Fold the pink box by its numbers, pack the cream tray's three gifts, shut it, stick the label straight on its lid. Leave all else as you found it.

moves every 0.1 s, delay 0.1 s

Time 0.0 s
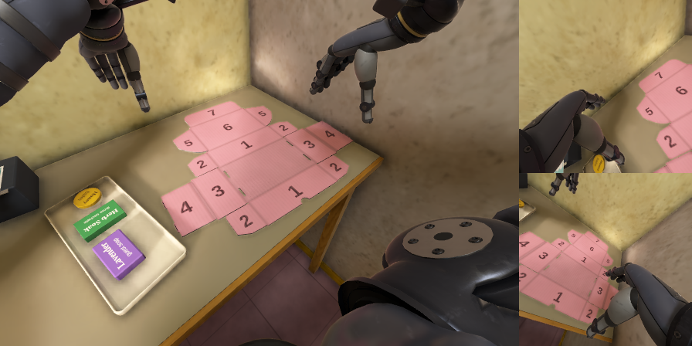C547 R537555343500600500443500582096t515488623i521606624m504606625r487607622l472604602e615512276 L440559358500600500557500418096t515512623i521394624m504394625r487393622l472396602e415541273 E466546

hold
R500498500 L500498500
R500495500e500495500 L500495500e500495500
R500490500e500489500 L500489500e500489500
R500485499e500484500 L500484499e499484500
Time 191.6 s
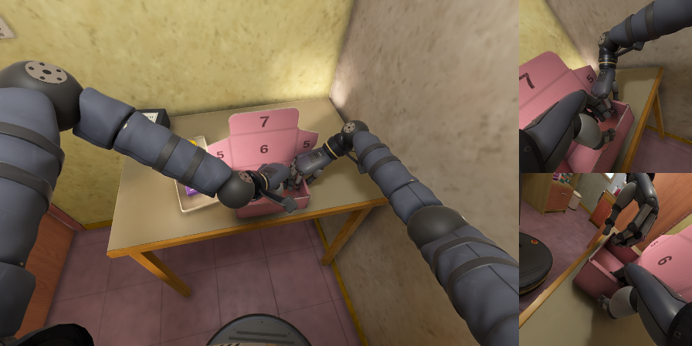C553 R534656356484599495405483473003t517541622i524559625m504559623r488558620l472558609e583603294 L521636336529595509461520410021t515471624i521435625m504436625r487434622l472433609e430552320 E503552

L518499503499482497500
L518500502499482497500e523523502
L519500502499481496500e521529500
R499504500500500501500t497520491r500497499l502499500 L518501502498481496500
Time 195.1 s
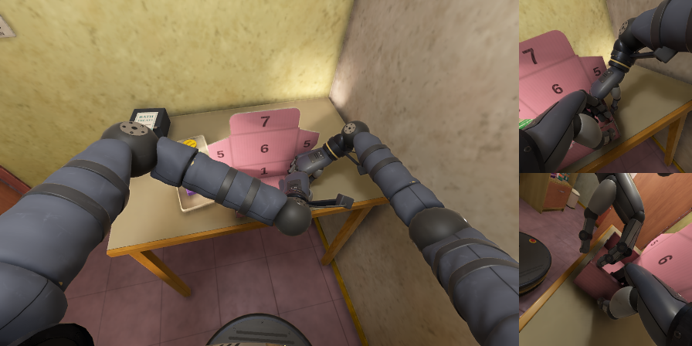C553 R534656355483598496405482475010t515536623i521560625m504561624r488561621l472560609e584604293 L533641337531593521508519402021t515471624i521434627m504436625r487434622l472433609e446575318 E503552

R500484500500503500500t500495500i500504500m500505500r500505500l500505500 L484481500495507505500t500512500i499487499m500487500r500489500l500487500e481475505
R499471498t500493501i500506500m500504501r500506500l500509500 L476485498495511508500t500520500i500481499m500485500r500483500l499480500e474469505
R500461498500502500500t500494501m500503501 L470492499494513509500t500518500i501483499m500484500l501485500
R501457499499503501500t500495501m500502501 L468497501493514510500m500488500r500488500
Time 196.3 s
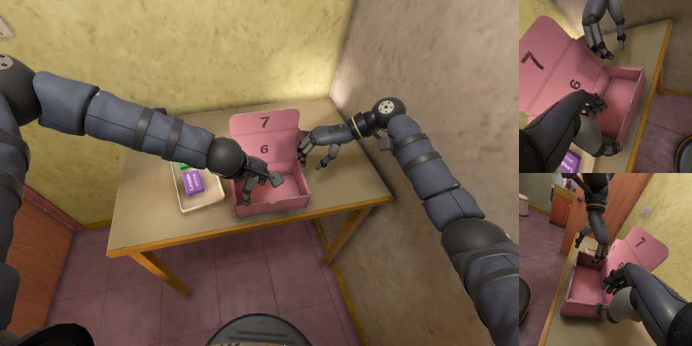C553 R538628354470594485406473521027t515526624i521568625m504567625r488568621l472570609e597603286 L495635336491598485451483414067t515494624i521412625m504412626r487412622l473414610e416544315 E503552

R507489500491516504500 L468500502495515508500e481494491
R506488501491517504500 L467502504496515506500e476499489
R505488503491517504500 L466505507499516501500e469506485
R506488506491516504500 L465506510502516496500e461514479
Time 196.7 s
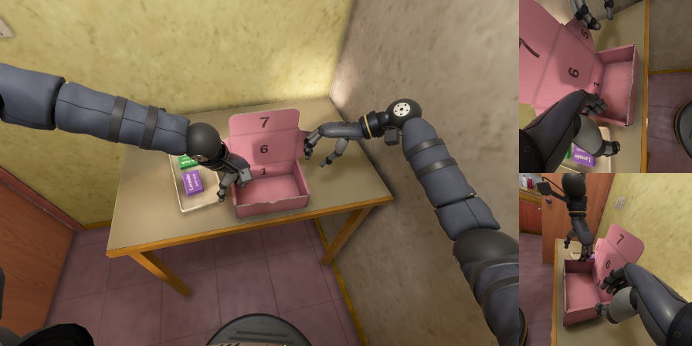C553 R540622355460590481416473547027t515526624i521568625m504567625r488568621l472570609e601604282 L480636338480597483435474428067t515494624i521412625m504412626r487412622l473414610e406543310 E503552

R506488509491516504500 L463507512504516492500e458519474
R505487510491516505500 L463508512505516491500e460521471
R505487510491516504500 L464508512505515491500
R505488510491515504500 L467508512505515491500
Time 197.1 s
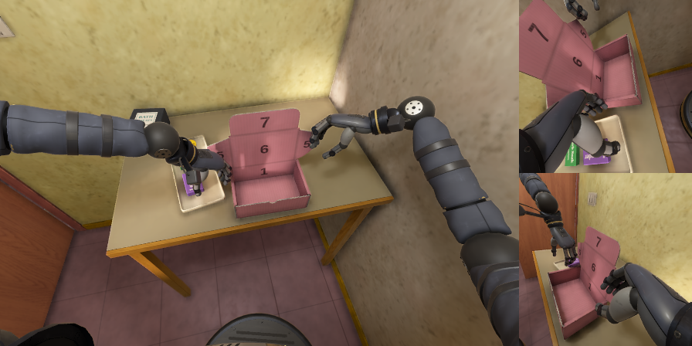C553 R543616359450584479432476569027t515526624i521568625m504567625r488568621l472570609e603604280 L465639343490599493418488444067t515494624i521412625m504412626r487412622l473414610e389550298 E503552

R505487511492515504500e502497500 L468507516505514491500e477522476
R505488511491516504500e505495498 L468510518505513492500
R504488511491516504500e505495498 L472511523503510494500
R504490512491516504500t500502500i500498500m500498500r500498500l500498500 L481511528502506496500
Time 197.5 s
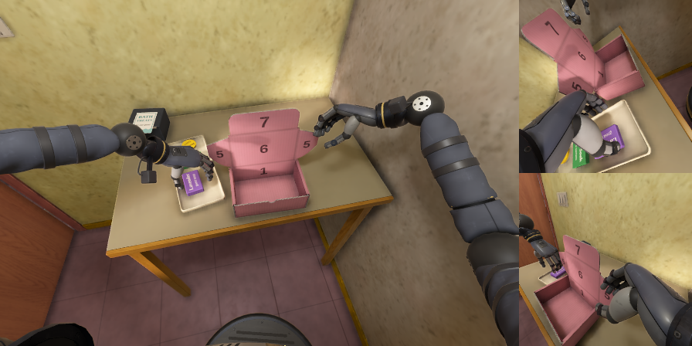C553 R544611364440578482452483586027t515526624i521568625m504567625r488568621l472570609e605602280 L452643352501600500409501459067t515494624i521412625m504412626r487412622l473414610e382560290 E503552

R504495514491516504500t500504499i500499500m500499500 L490508524
R502499516491517504500t500501500m500499500r500499500 L496505514
R500502516491517504500t500503500i500499500m500499500 L499502506
R498502515491516504500t500499500
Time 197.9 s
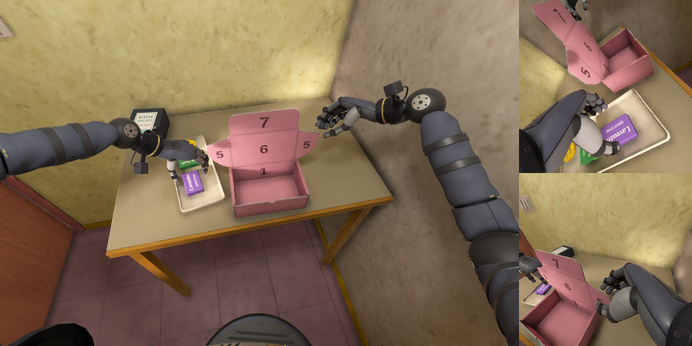C553 R545610371432572487475494597023t515529624i521567625m504566625r488566621l472568609e604602280 L449646358503600501408503461067t515494624i521412625m504412626r487412622l474414610e384564292 E503552

R498502513493513503500t500499500
R499502510495509502500
R500502505
hold
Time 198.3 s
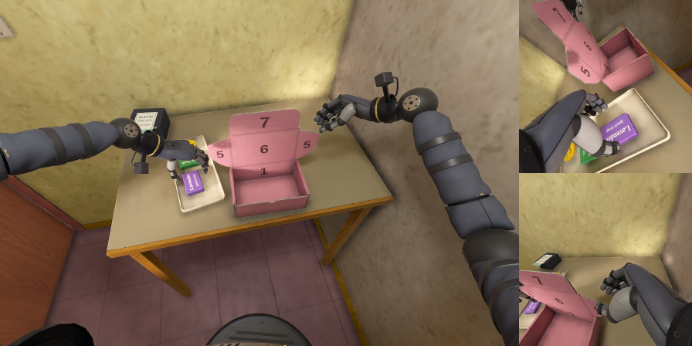C553 R544610375428569491489501599023t515528624i521566625m504565625r488566621l472568609e603602282 L449646358503600501408503461067t515494624i521412625m504412626r487412622l474414610e385564292 E503552

R500500500500501500500
hold
R500500500500500500500
hold
hold
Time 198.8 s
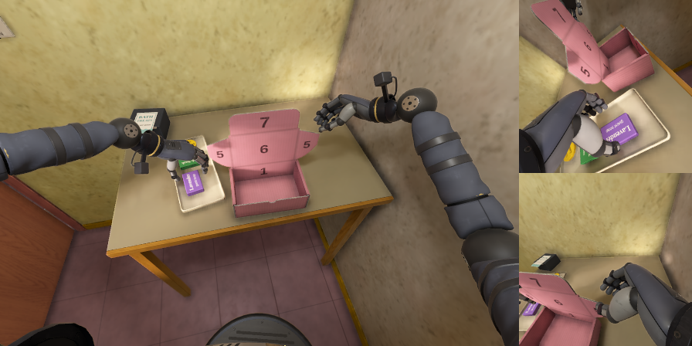C553 R544610376428569492490501599023t515528624i521566625m504565625r488566621l472568609e603602282 L449646358503600501408503461067t515494624i521412625m504412626r487412622l474414610e385564292 E503552

R500500499
R500499498 L500499499
R501500498
hold
hold
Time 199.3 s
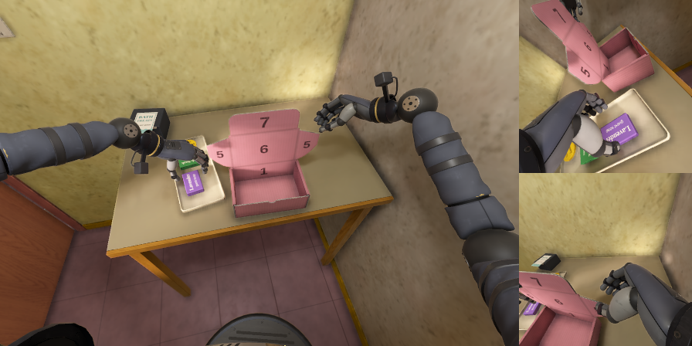C553 R544611375428569492490501599023t515528624i521566625m504565625r488566621l472568609e603603281 L449645358503600501408503461067t515494624i521412625m504412626r487412622l474414610e384564292 E503552

hold
hold
Le498508496
Le498517494
Le498520492
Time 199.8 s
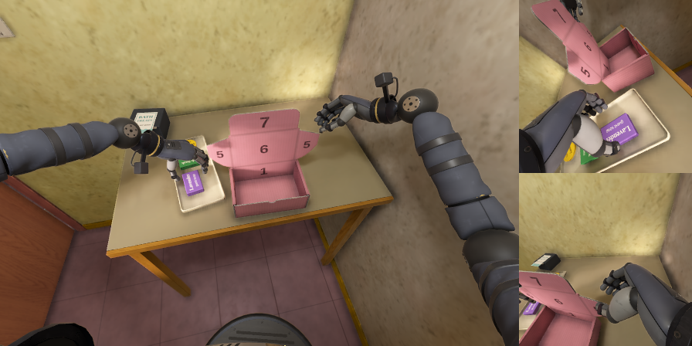C553 R544610375428568492490501599023t515528624i521566625m504565625r488566621l472568609e603602281 L449645358503600501408503461067t515494624i521412625m504412626r487412622l474414610e384567291 E503552

L500500500e498519491
Le500519493
Le500519492
Le501519493
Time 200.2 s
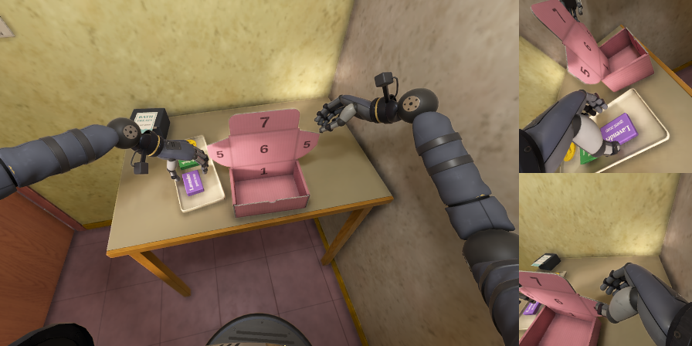C553 R544610375428569492490501599023t515528624i521566625m504565625r488566621l472568609e603603281 L449645358503600501408503461067t515494624i521412625m504412626r487412622l474414610e384576287 E503552

Le502520493
Le504520494
Le505521493
Le506521493
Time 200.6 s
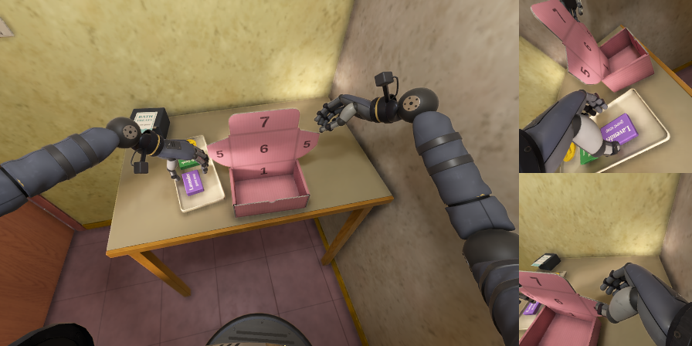C553 R544610375428569492490501599023t515528624i521566625m504565625r488566621l472568609e603602281 L449645358503600501408503461067t515494624i521412625m504412626r487412622l474414610e384582285 E503552

Le507521493
Le506518494
hold
hold
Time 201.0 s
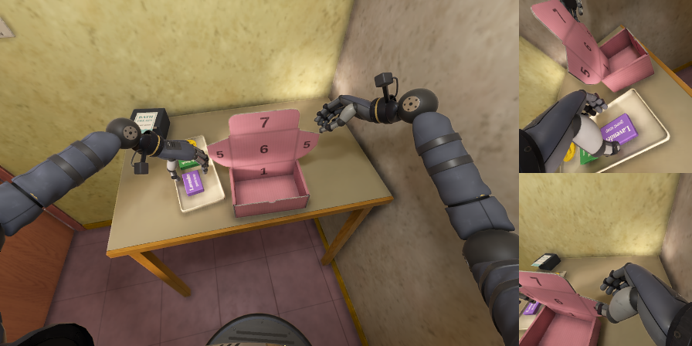C553 R544610375428569492490501599023t515528624i521566625m504565625r488566621l472568609e603603281 L449645358503600501408503461067t515494624i521412625m504412626r487412622l474414610e387591282 E503552

R500499500
hold
hold
L500512500
L499523500
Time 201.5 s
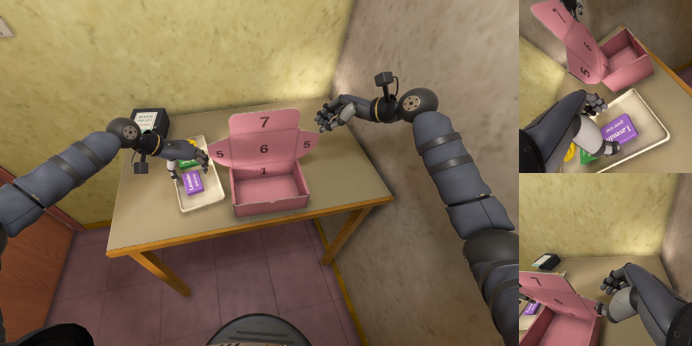C553 R544610375428569492490501599023t515528624i521566625m504565625r488566621l472568609e603602282 L449645358503600501408503461067t515494624i521412625m504412626r487412622l474414610e387591282 E503552

L499525499
L499520500
L500515500
L500509500
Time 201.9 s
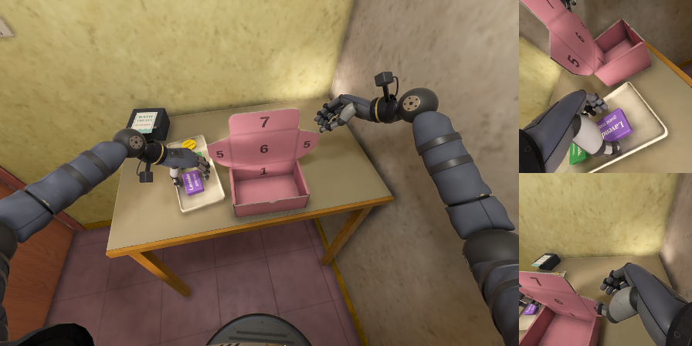C553 R544610375428569492490501599023t515528624i521566625m504565625r488566621l472568609e603602281 L448656358503600501408503461067t515494624i521412625m504412626r487412622l474414610e390595281 E503552

L500504500
hold
hold
Lt500495500i500505500m500504500r500503500l499500499
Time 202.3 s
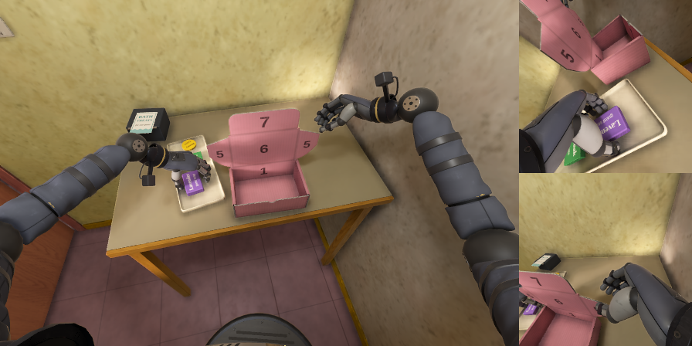C553 R544610375428569492490501599023t515528624i521566625m504565625r488566621l472568609e603602282 L448657358503600501408503461067t515494624i521412625m504412626r487412622l474414610e390596281 E503552

Lt500494500m500505500r500504500l499501499
Li500505500m500505500r500504500l499500499
Lt500495500i500505500m500505500r500505500l499498499
Lt500496500i500505500m500505500r500505500l499497498
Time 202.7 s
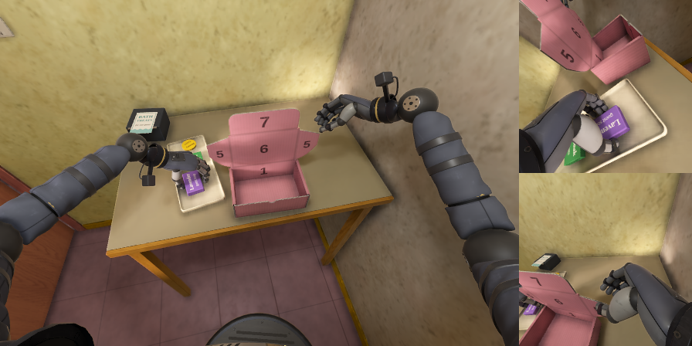C553 R544610375428569492490501599023t515528624i521566625m504565625r488566621l472568609e603602282 L448657358503600501408503461055t515488624i521419625m504418626r487417622l474418611e390596281 E503552

Lt500496500i500505500m500505500r500505500l499496498
Lt500501500i500500501m500506500r500505500l499492498
Lt500496500i500501500m500501500r500506500
Lt500489499i500504499m500501499
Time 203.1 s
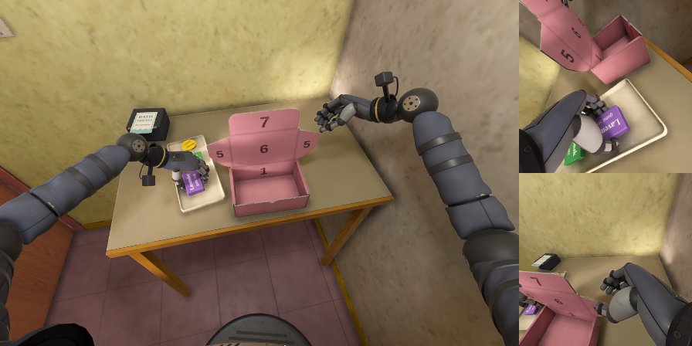C553 R544610375428569492490501599023t515528624i521566625m504565625r488566621l472568609e603602282 L448657358503600501408503461052t515489624i521421626m504422626r487423622l473412610e390596281 E503552

Lt500484498i500507499r500502499
Lt500486498m500502499r500502499
Lt500486498i500507499m500504499
hold
Lr501502500
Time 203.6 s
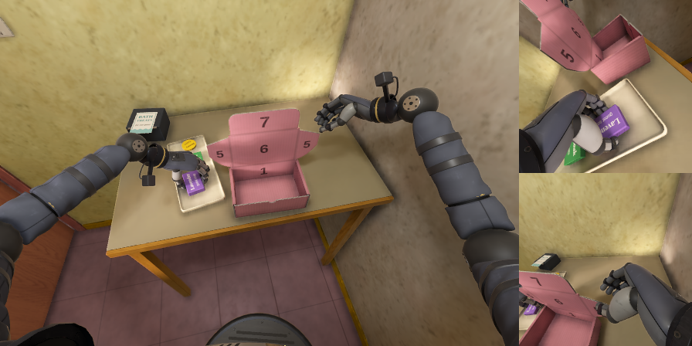C553 R544610375428569492490501599023t515528624i521566625m504565625r488566621l472568609e603602282 L448657358503600501408503461049t516486624i521422625m504422625r487422622l472410609e390596281 E503552

hold
L501497499
L502487496501501500500
L503476491502502500500
L508473480503505498500
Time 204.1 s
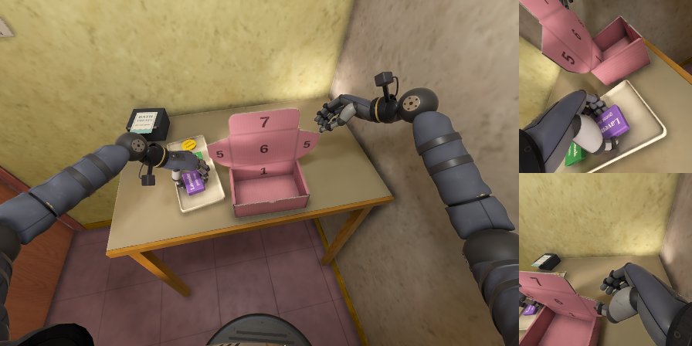C553 R544610375428569492490501599023t515528624i521566625m504565625r488566621l472568609e603602281 L449655358503600501408503462049t516486624i521422625m504422625r488422622l472410609e389595281 E503552

L514476469504507496500
L520479467504508495500
L526479472504508496500
R500500500 L534479482502506498500
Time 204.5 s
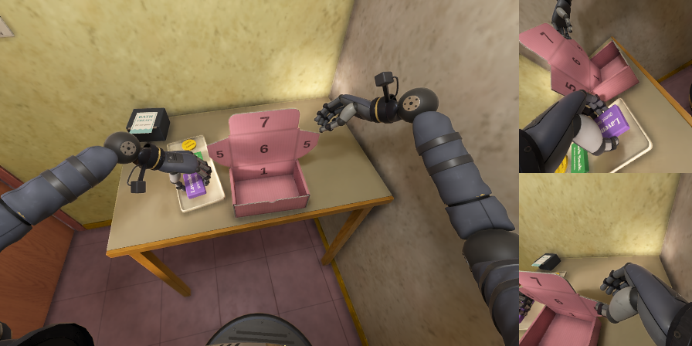C553 R544610375428569492490501599023t515528624i521566625m504565625r488566621l472568609e603602282 L455645347507599507405509471049t516486624i521422625m504422625r488422622l472410609e383591275 E503552

L541478491500505499500
L544477496499504500500
L544480498499504500500
L544489502498503501500
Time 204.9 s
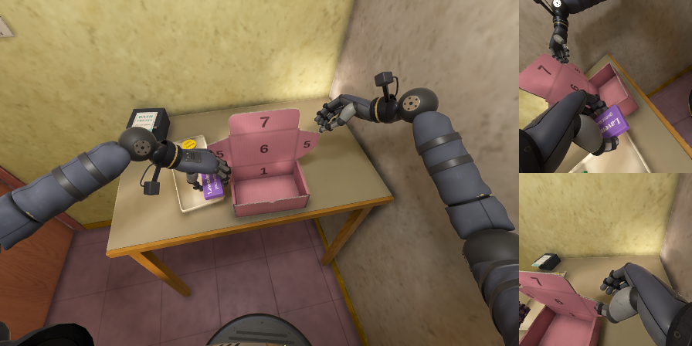C553 R544610375428569492490501599023t515528624i521566625m504565625r488566621l472568609e603602281 L471635342510599508403511479049t516486624i521422625m504422625r488422622l472410609e387593280 E503552

L545500505497503503500t499487498
L543511508496502505500
L539519509496502505500
L526528507
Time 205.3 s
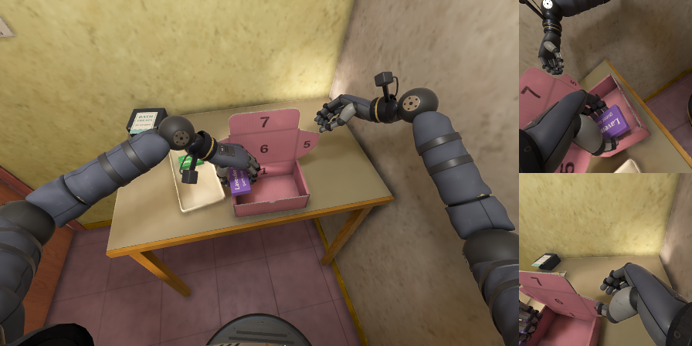C553 R544610375428569492490501599023t515528624i521566625m504565625r488566621l472568609e603602281 L492636344505600502402505483049t515486624i521422625m504422625r488422622l472410609e406598295 E503552

L513535504500501501500
L503538502
L500535501500500500500
L499526501e504506497
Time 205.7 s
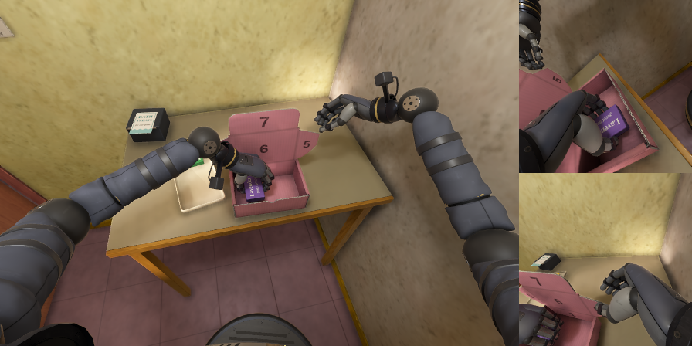C553 R544610375428569492490501599023t515528624i521566625m504565625r488566621l472568609e603602282 L498649346503600501401503484049t515486624i521422625m504422625r488422622l472410609e411602295 E503552

L500517500
L500509501
L500504500t500490499i500505500m500503500
Lt500497500i500502500m500501500r500501500
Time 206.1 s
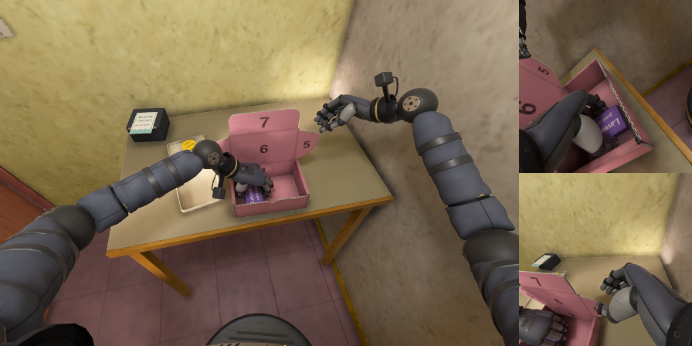C553 R544610375428569492490501599023t515528624i521566625m504565625r488566621l472568609e603602281 L497657346502600500401502484049t515486624i521422625m504422625r488422622l472410609e412604293 E503552

Lt500501500i500499500m500499500r500499500l500499500
Lt500502500i500498500m500498500r500498500l500498499
Lt500503500i500497500m500496500r500496500l500496499
Lt500504500i500496500m500495500r500495500l500495498
Li500496500r500494500
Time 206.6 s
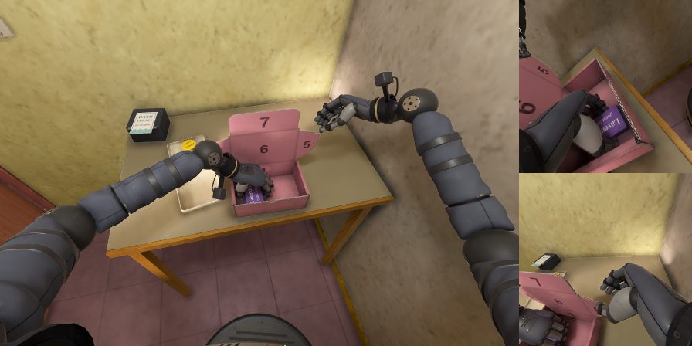C553 R544610375428569492490501599023t515528624i521566625m504565625r488566621l472568609e603602281 L498658346503600501401503484056t515489624i521419625m504418625r488419622l473408608e412604293 E503552

Li500497500l500501500
Lm500499500l500503501
Ll500505502
Ll500504501
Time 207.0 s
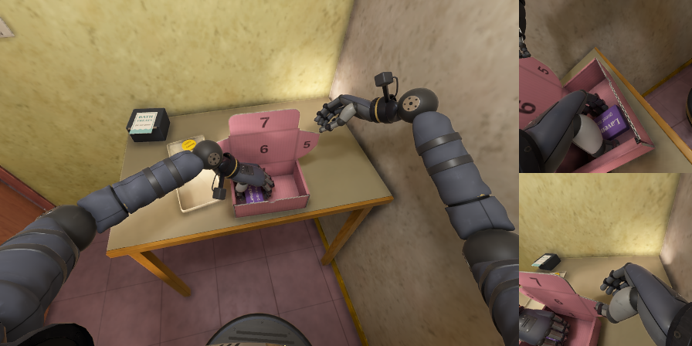C553 R544610375428569492490501599023t515528624i521566625m504565625r488566621l472568609e603602281 L498658346503600501401503484062t515492624i521415625m504415625r488414622l473408608e412604293 E503552

hold
hold
L500484499
L500466499
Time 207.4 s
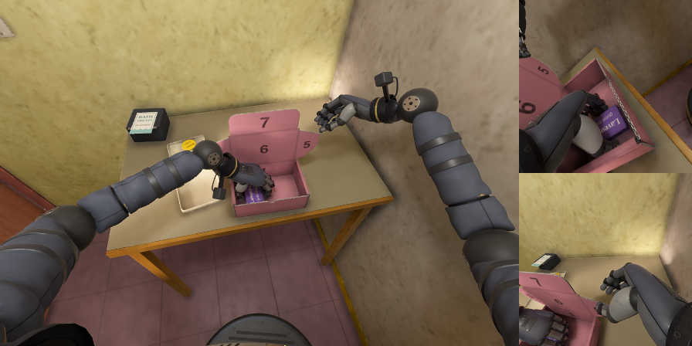C553 R544610375428569492490501599023t515528624i521566625m504565625r488566621l472568609e603602281 L498655346503600500401503484062t515492624i521415625m504415625r488414622l473412609e412604294 E503552

L498456498
L494457496501499500500t500503500i500496500m500496500r500497500
L482464496502497500500t500505500i500494500m500494500r500495500l500498500
L470473496503496500500
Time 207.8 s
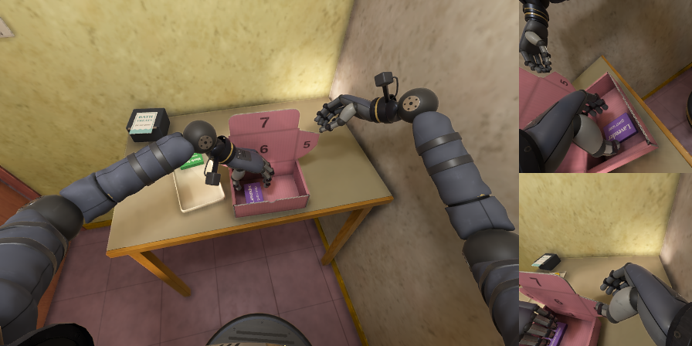C553 R544610375428568492490501599023t515528624i521566625m504565625r488566621l472568609e603602281 L494637345503600503402503482068t515494624i521411625m504412625r488411622l473411609e405598295 E503552

L460480496504495500500
L455483495505494500500l500498499
L453485495505494500500
L453486495505494500500l500498499
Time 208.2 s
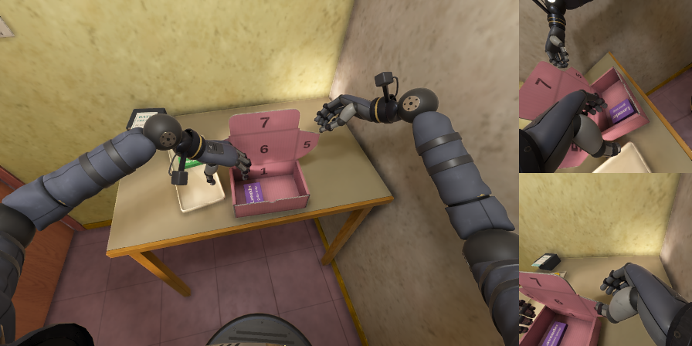C553 R544610375428568492490501599023t515528624i521566625m504565625r488566621l472568609e603602281 L478630343502600509403504475072t515497624i521409625m504409625r488409622l473409608e394593288 E503552

L454487497506493500500l500500501
L455490500506493500500e469476470
L459498509505494499500l500499500
L464507520505494498500l500499500
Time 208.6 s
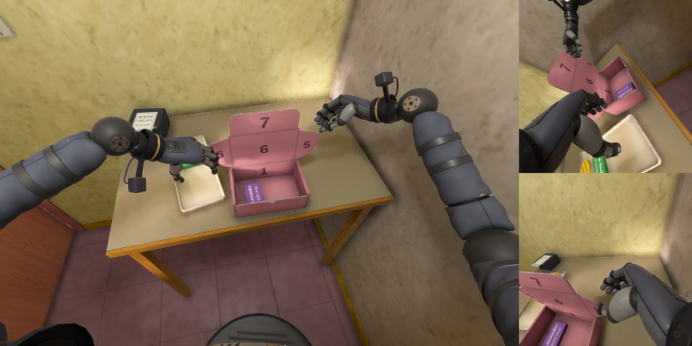C553 R544610375428568492490501599023t515528624i521566625m504565625r488566621l472568609e603602282 L456626344501598519407508465073t515497624i521409625m504409625r488409622l473409609e377583272 E503552

L471514531504494498500
L477517537503494499500
L484517542503495501500
L489515545503497503500
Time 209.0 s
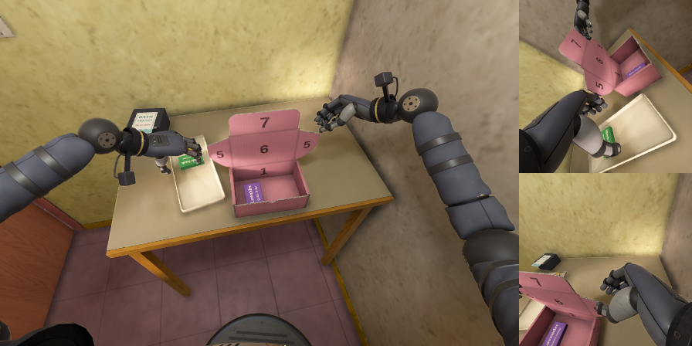C553 R544610375428569492490501599023t515528624i521566625m504565625r488566621l472568609e603602281 L445632359501597524410512458073t515497624i521409625m504409625r488409622l473409608e379586274 E503552

L492515546502497504500
L492515546502497505500
L492515546502497505500
L492514546502498505500
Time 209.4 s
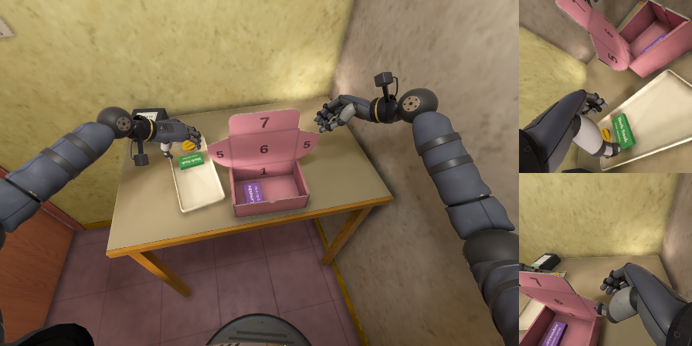C553 R544610375428569492490501599023t515528624i521566625m504565625r488566621l472568609e603602281 L441639380494596526411507454073t515497624i521409625m504409625r488409622l473409608e390591286 E503552

L492514546502498504500
L493513544502497504500
L495510534502498504500
L496507523501499503500
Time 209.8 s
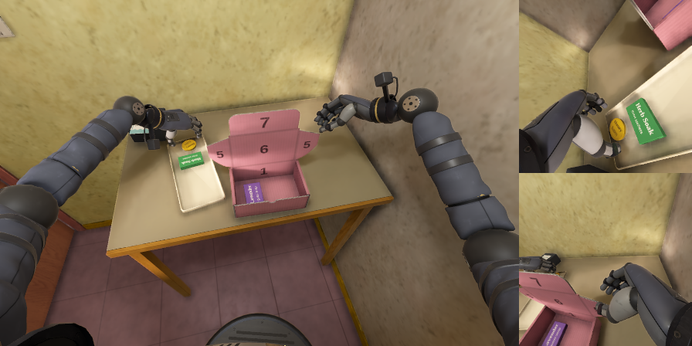C553 R544610375428569492490501599023t515528624i521566625m504565625r488566621l472568609e603602281 L438645397488595528413503452073t515497624i521409625m504409625r488409622l473409608e404591298 E503552

L498503512
hold
hold
hold
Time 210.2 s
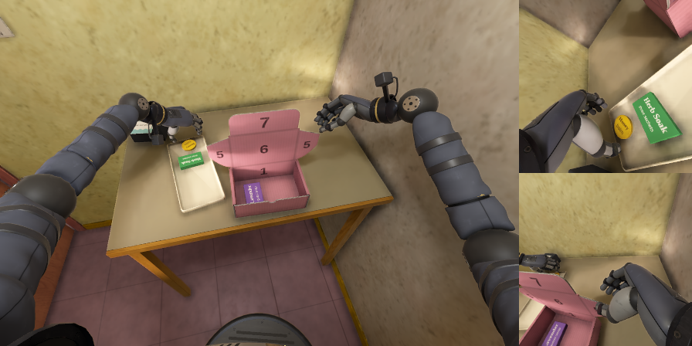C553 R544610375428569492490501599023t515528624i521566625m504565625r488566621l472568609e603602281 L437645401487595528413502451073t515497624i521409625m504409625r488409622l473409608e407591301 E503552

L499512500
L498523500
L499526500500499500500
L500521500
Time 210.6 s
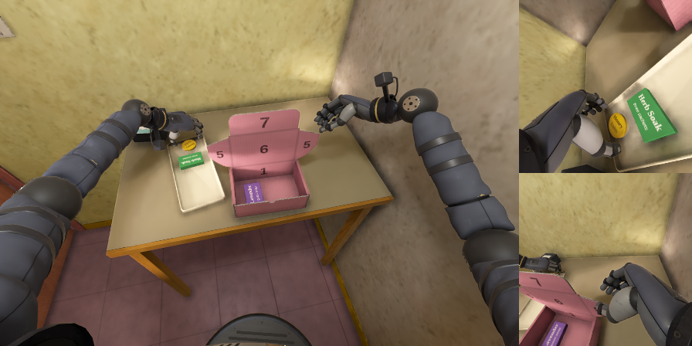C553 R544610375428569492490501599023t515528624i521566625m504565625r488566621l472568609e603602281 L437653401487595528413502451073t515497624i521409625m504409625r488409622l473409608e410593301 E503552

L500515500
L501508500
L500503500
hold
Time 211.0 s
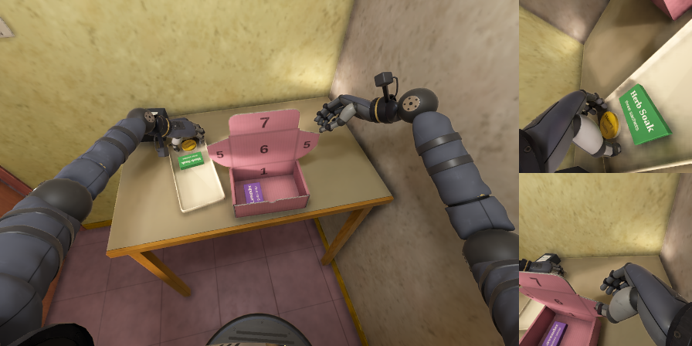C553 R544610375428569492490501599023t515528624i521566625m504565625r488566621l472568609e603602281 L437657401487595528413502451073t515497624i521409625m504409625r488409622l473409608e412595301 E503552

hold
Lt500495500i500504500m500504500r500503500l500505501
Lt500494500i500505500m500505500r500504500l500505501
Lt500494500i500505500m500505500r500504500l499503500
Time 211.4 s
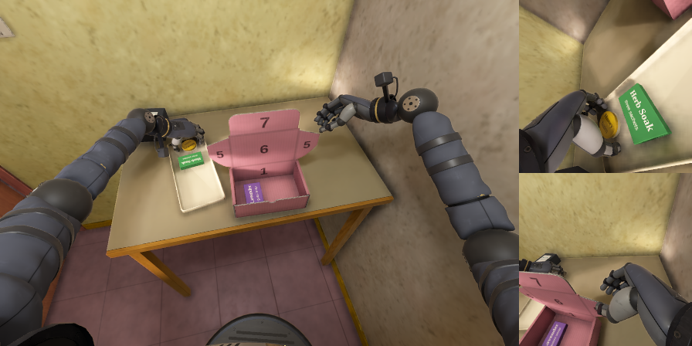C553 R544610375428569492490501599023t515528624i521566625m504565625r488566621l472568609e603602281 L437657401487595528413502451066t515493624i521413625m504413625r488412622l474415610e413595301 E503552

Lt500495500i500505500m500505500r500504500l499499499
Lt500495500i500505500m500505500r500504500l499497498
Lt500495500i500505500m500505500r500505500l499497498
Lt500496500i500505500m500505500r500505500l499492498
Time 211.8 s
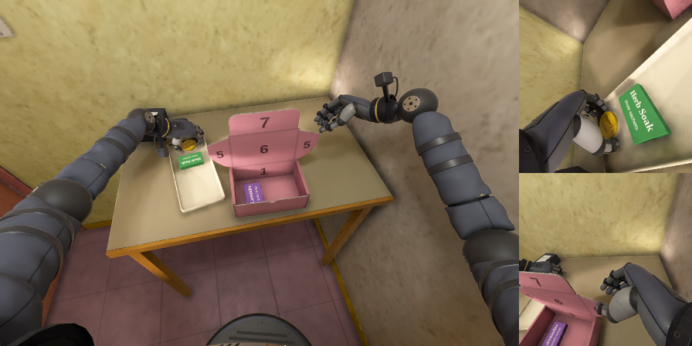C553 R544610375428569492490501599023t515528624i521566625m504565625r488566621l472568609e603602281 L437657401487595528413502451053t515487624i521419625m504419625r488417622l473418611e413594301 E503552

Lt500496500i500505500m500505500r500505500
Lt500496500i500505500m500505500r500505500
Lt500501500i499500500m500505500r500505500
Lt500497500i500501500m500501500r500506500
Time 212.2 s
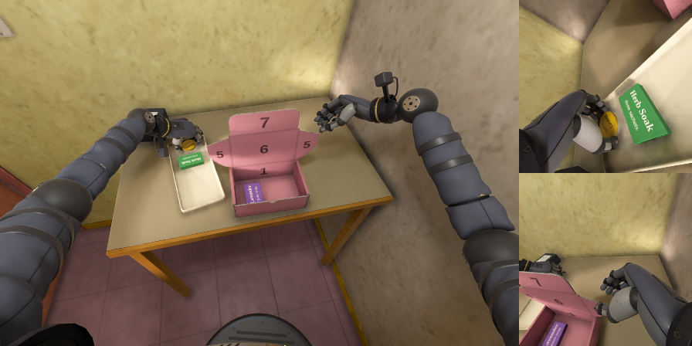C553 R544610375428569492490501599023t515528624i521566625m504565625r488566621l472568609e603602281 L437657401487595528413502451048t515486624i521423626m504424626r488423622l472410609e412594301 E503552

Lt500491499i500504499
Lt501486498i500507499m500502499
hold
Lt501487498i500508499m500505498r500502500
Lm500505499
